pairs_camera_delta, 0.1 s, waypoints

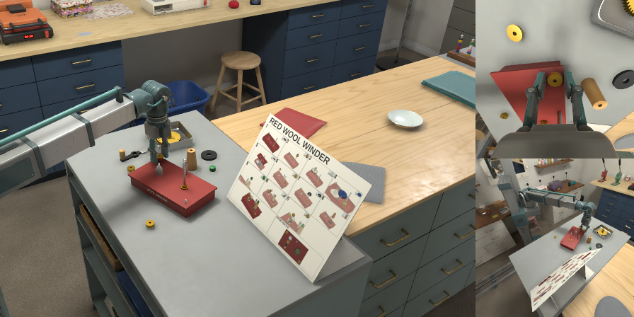R -260 -10 1647, -4 83 56, 68 -39 62, 34. Base. Camera 986, 4 -83 -56

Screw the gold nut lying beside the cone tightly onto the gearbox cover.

position x=+0 y=+0 z=+0 rotation rx=+0.9 ry=-21.3 rz=-14.4 | base forward=+0 left=+0 turn_left=+0.0
